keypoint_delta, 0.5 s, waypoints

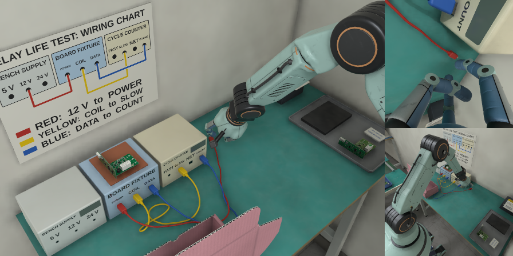R 86 813 874, -21 87 44, -37 -49 79, 31, tips 0 28 103, 18 11 147, -19 10 147. Base. Camera 1681, 0 67 74, 100 0 0

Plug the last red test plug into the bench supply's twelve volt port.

R488550513499499504496491510i500501500m500500499 B500500500
